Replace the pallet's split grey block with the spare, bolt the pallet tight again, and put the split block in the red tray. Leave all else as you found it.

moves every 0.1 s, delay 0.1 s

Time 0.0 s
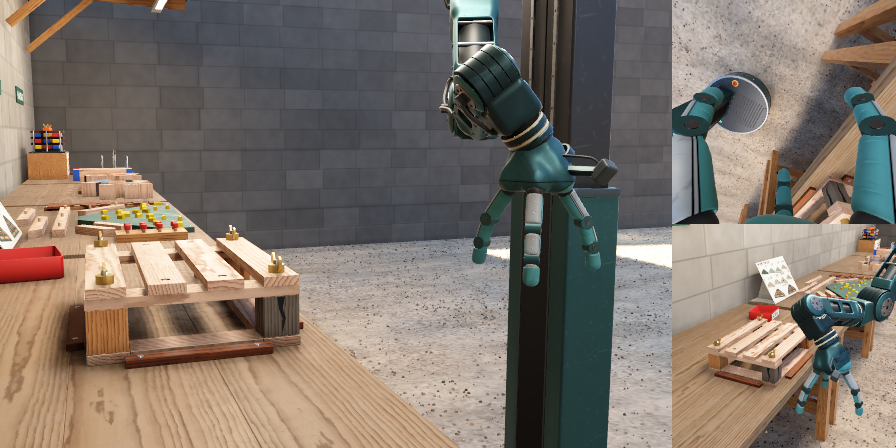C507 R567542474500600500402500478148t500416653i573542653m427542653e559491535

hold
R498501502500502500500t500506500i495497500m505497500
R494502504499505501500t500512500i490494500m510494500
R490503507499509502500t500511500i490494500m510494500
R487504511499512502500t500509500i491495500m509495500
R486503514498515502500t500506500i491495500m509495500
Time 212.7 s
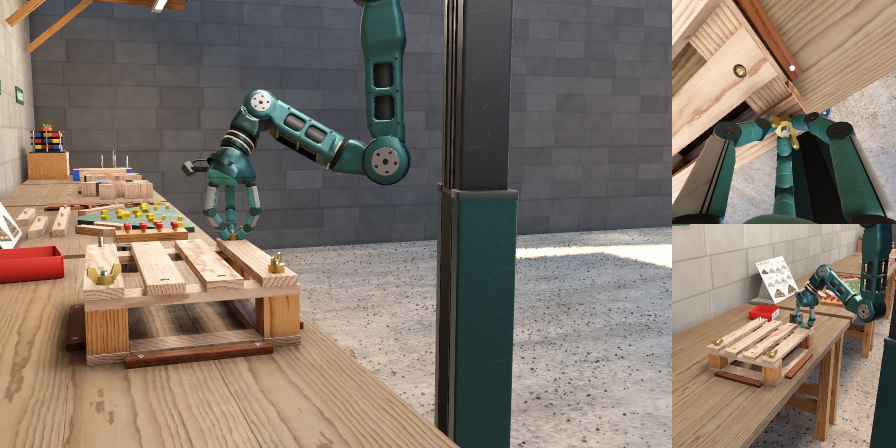C507 R454548584500600500574500567018t500484652i516509652m486508652e528514590

hold
R500499501t500510495i486492493m513493493
Rt500503499i495497498m505498498
Rt500499500i501500500m499500500
Rt500499500m499501500
Rt500498500i501501500m499501500
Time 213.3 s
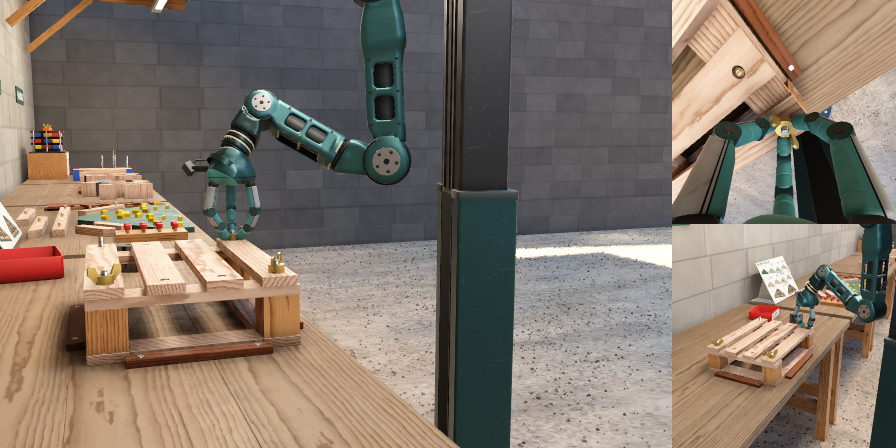C507 R454548584500600500575500566020t500483653i517510653m485509653e528514590

R499497501t500498500i502501500m498501500
R499483501t500494500i505503500m495503500
R498468501t500488499i509505499m490506499
R494463503500501500500t500482499i512507500m487507500
R487468506t500487499i508505500
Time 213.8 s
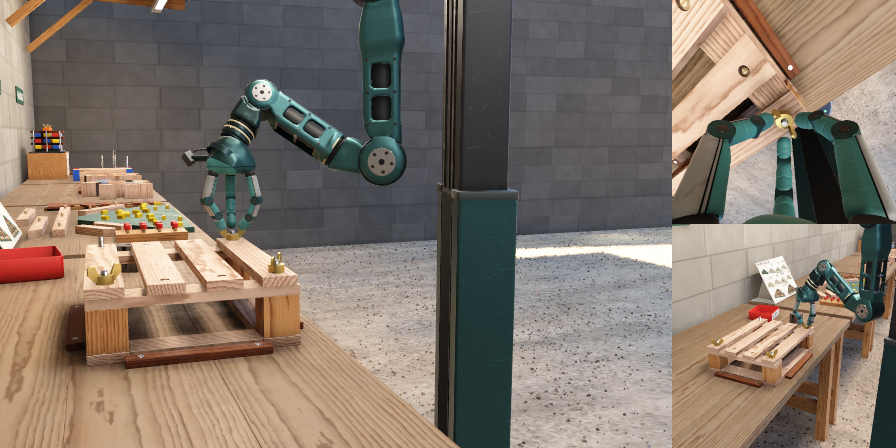C507 R453541585500600500575500566033t500475653i522513653m480512652e525514590

R475481511500502500500t500495500
R463492516500504500500t500501500
R457501519500505499500
R455506521500505500500
R456513520501504500500
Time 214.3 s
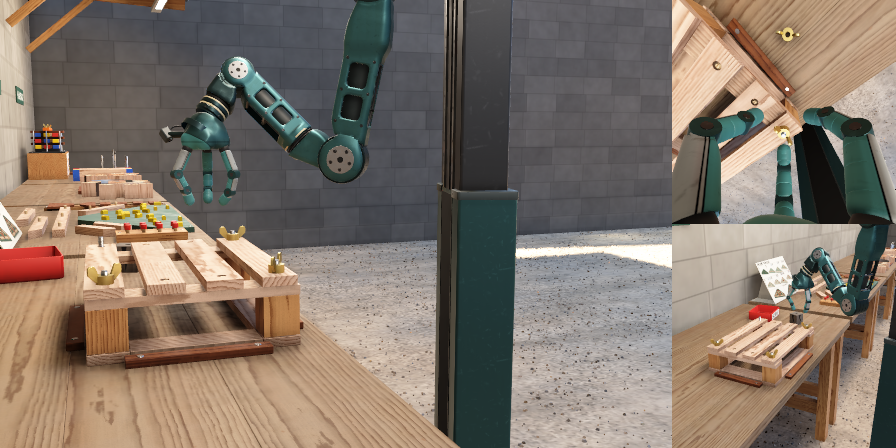C507 R439532591500600499579500562054t500464652i530518653m470517653e505513593

R458519519501504501500
R464527516500504501500
R470534514500503501500
R477541510500502501500
R485544507501502501500
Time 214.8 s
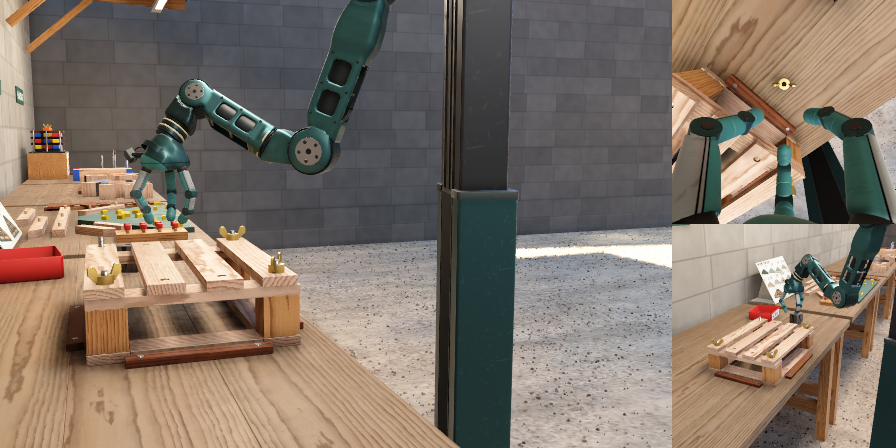C507 R418544601501600499583500556054t500464652i530518653m470517653e492509597

R493539503
R498529501
R500515500
R501505500
hold
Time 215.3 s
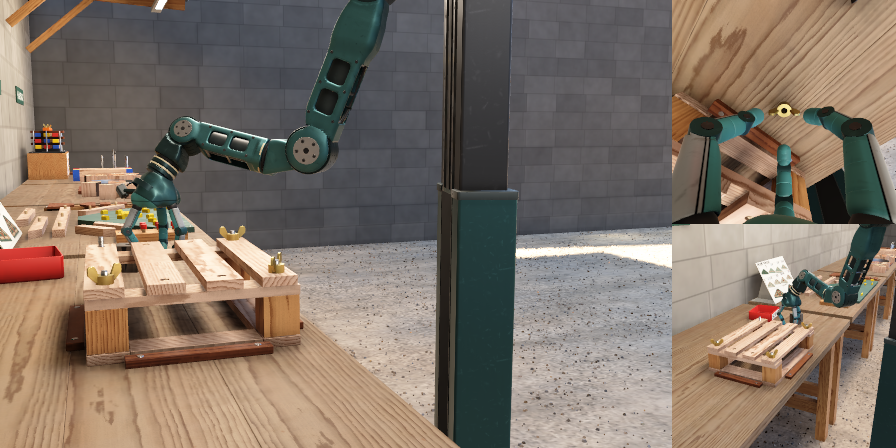C507 R413560603500600500584500554054t500464652i530518653m470517653e492509597

hold
hold
R500514499t500504501i495497500m505497500
R500528499500501500500
R500531500t500505500i495497500m505497500
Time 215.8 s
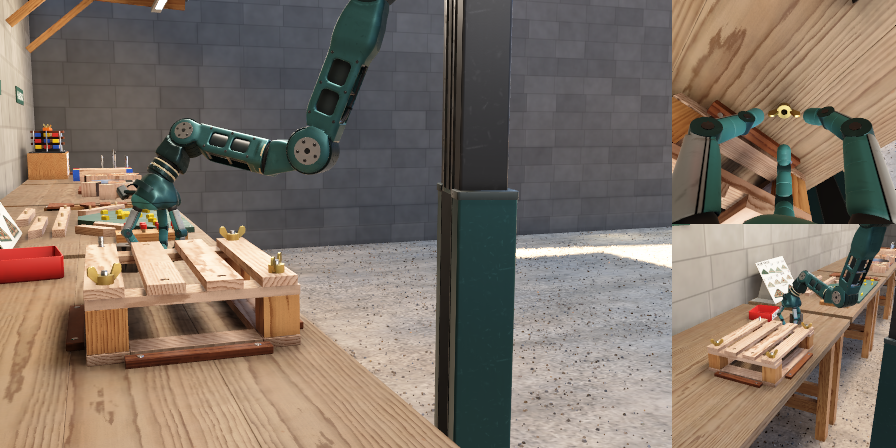C507 R413563603500600500584500554052t500465652i530517653m471517653e492509597

R500526500t500503499i497498499m503498499
R500516500t500507498i492495497m508495497
Rt500502499i498499499m502499499
Rt500504499i495497499m505497499
Rt500499501i503502501m496502501
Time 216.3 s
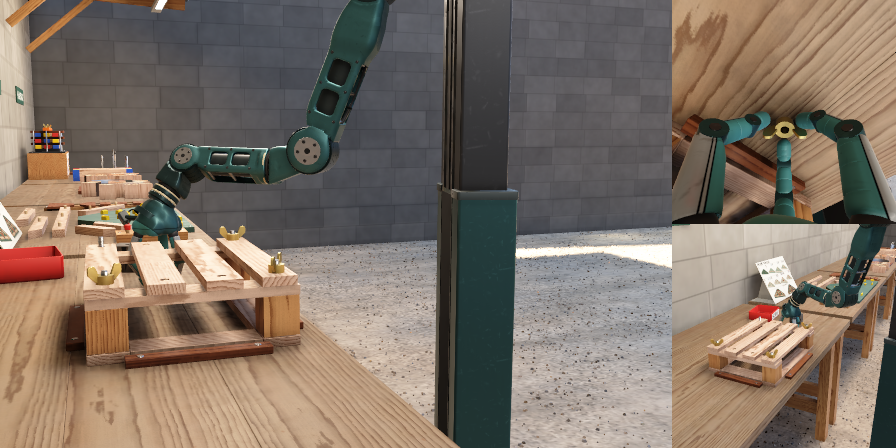C507 R413574603500600500585500553034t500473651i521512651m479512651e492509597

Rt500500501i500500501m499500501
Rt500505501i496498501m504498501
Rt500511500i491495501m509495501
Rt500512500m509495500
Rt500503499i496498498m504498498
Rt500505497i491495495m509495495
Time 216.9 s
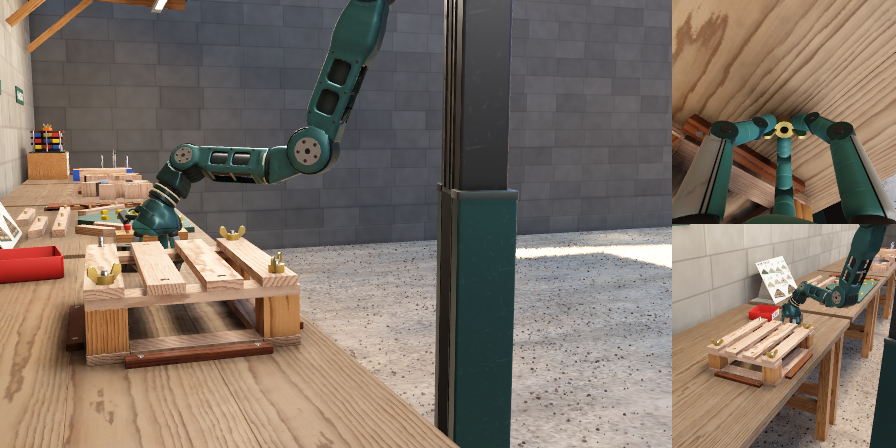C507 R413574603500600500585500553021t500482653i516509653m484510653e492509597

Rt500509494i486492491m514492491
Rt500510495m514492492
R500499500
R500494500t500508496
R500486500
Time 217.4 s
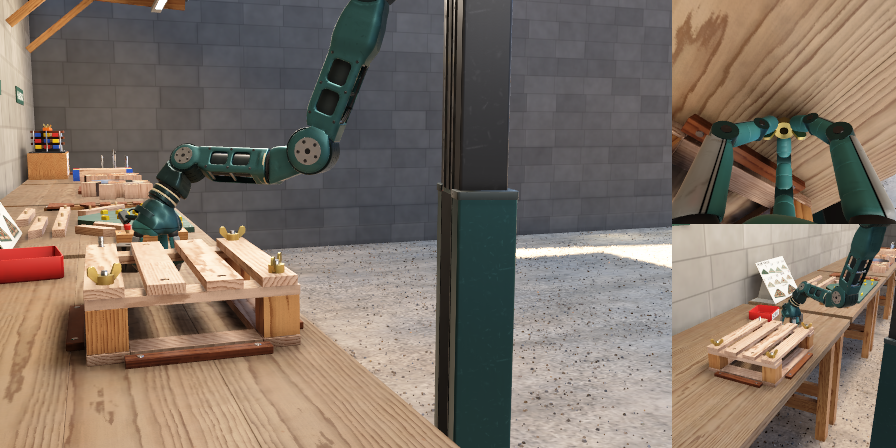C507 R413574603500600500585500553018t500483651i515509651m485509651e492509597

R499471499
R498458496
R496451490
R494450484500499500500
R490454475
